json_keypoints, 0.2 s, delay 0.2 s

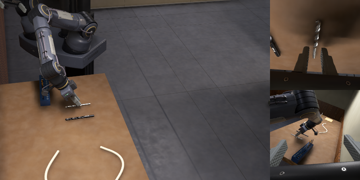R 320 -50 310, 44 89 -7, 83 -38 40, 110. L 478 441 30, -37 36 -86, -71 -70 1, 22. Camera 1645 1285 1158, -73 -34 -59, -47 88 7
{"right": {"points": [266.5, -157.5, 318.7, 265.5, -25.4, 284.3, 374.0, -75.1, 336.0]}, "left": {"points": [522.3, 398.1, 132.7, 463.6, 426.4, 29.8, 493.3, 455.9, 29.4]}}

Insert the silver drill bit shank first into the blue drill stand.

{"right": {"points": [266.5, -157.7, 318.6, 265.6, -25.6, 284.3, 374.0, -75.3, 336.1]}, "left": {"points": [522.2, 397.4, 126.4, 464.0, 425.9, 23.2, 493.6, 455.5, 23.2]}}
